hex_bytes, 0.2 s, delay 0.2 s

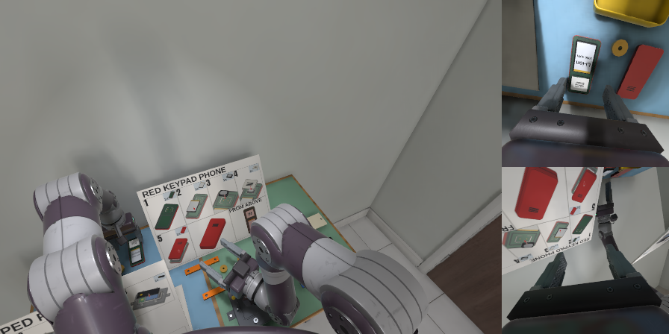R -101 644 314, -81 0 59, -59 -1 -81, 75. L -439 789 434, -1 100 0, -90 -1 -44, 69. Base. Camera 831, 0 69 72, 100 0 0

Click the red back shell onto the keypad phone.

80080480280080080033889F9D77FF8077FD80143D800800800
